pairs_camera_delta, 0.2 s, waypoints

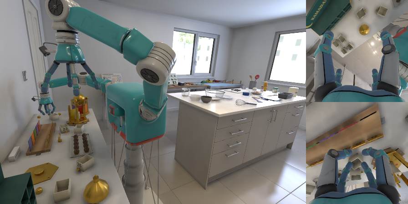R -810 84 1174, -3 96 27, 67 -18 72, 36, tips 0 -25 123, 25 0 123, 0 25 123, -25 0 123. L -250 -45 476, -4 96 27, -55 -24 80, 126, tips 0 73 123, 73 0 123, 0 -73 123, -73 0 123. Base. Camera 577, 4 -96 -27

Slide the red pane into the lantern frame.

R: position x=-22 y=+10 z=-8 rotation rx=+0.0 ry=-8.8 rz=-1.9 grip=+1 thumb thumb_x=+0 thumb_y=-1 thumb_z=+0 index index_x=+0 index_y=+0 index_z=+0 middle middle_x=+0 middle_y=+0 middle_z=+0 ring ring_x=+0 ring_y=+0 ring_z=+0 | base forward=+0 left=+0 turn_left=+0.0
